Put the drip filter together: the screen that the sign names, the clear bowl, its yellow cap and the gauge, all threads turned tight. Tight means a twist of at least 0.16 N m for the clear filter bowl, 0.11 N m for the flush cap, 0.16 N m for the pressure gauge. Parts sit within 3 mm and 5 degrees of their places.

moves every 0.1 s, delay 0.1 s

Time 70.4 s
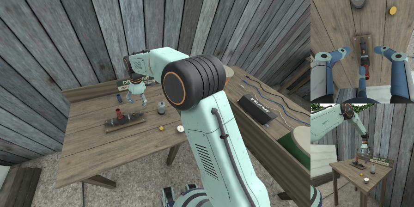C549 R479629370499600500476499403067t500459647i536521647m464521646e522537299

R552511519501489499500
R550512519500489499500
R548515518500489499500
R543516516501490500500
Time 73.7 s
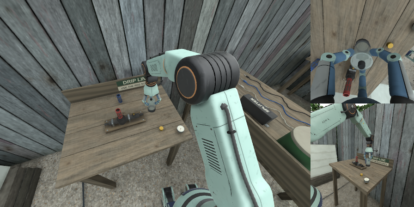C549 R487633371500600500521500402044t500470646i525514646m474516646e523537299

R450468484500488501500
R449469484500489500500
R449472483500489500500
R448474483499488501500
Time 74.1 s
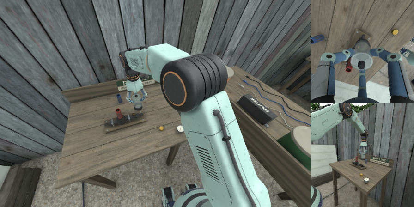C549 R465619364500600501537500407044t500470646i525514646m474516646e515537295

R449479484499489501500
R451485485500490500500
R463497488500492500500
R478507492500495500500
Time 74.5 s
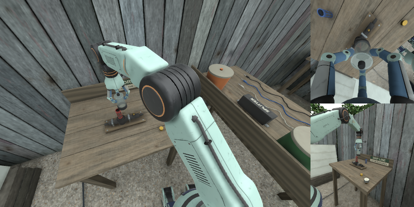C549 R444611356500600500552500414044t500470646i525514646m474516646e504544293

R490507497500497501500
R498502500500499501500
hold
hold
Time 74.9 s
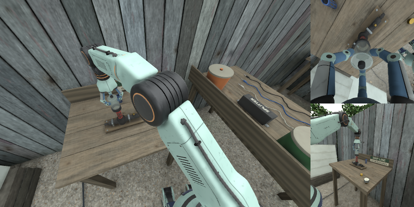C549 R440613355500600500555500416044t500470646i525514646m474516646e502546293

R501509500
R501519500
R501527501
R501531501
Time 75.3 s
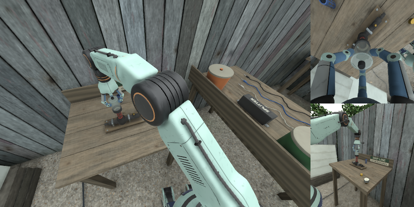C549 R440619355500600500555500416044t500470646i525514646m474516646e502546294

R500531500
R500527500
R500521500
R500515499
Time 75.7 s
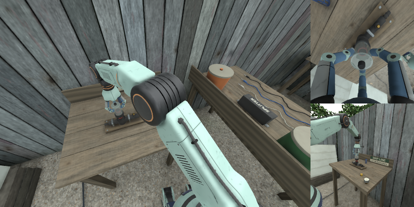C549 R440631355500600500555500416044t500470646i525514646m474516646e501549295

R500510499
R500508500
R500506500
R500505500
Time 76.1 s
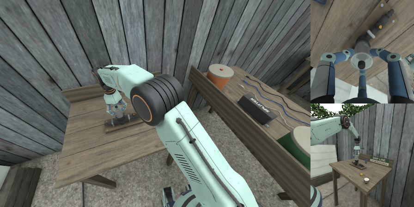C549 R440636355500600500555500416044t500470646i525514646m474516646e501550296

R500503500
hold
hold
R500501501500513500500
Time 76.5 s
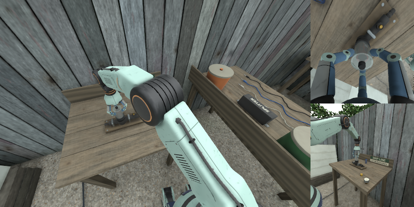C549 R440637355500600500555500416044t500470646i525515646m473517647e501550296

R501501501500529500500
R501501501499543499500
R501501501499554499500
R501501501500559500500
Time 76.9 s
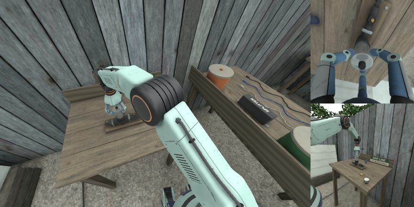C549 R440637355500600500500500400044t500471646i525515646m474517647e501550296

R502501500500560500500
R502501500499559500500
R502502500499560500500
R502501500499560499500
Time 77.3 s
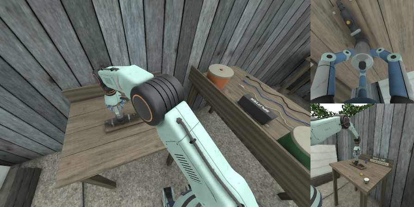C549 R441637355499600501422500437044t500471646i526516646m474518647e501549296

R501501500499560499500
R501502500499560500500t500513495i481490492m519485491
R501501500499560500500
R501501500499560500500
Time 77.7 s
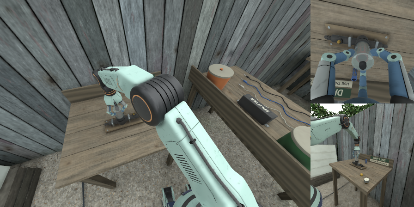C549 R440637354500600500402500521044t500471646i526516646m474518647e501549296

R501502500499560500500
R501501500499560500500
R501501500499560500500
R501501500499560500500
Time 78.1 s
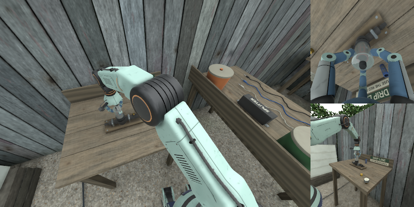C549 R440637354500600500454500589044t500471646i526516646m474518646e501550296

R501501500499560500500
R501501500499559500500
R501501500499560500500
R501501500499561500500i479492491m518485491
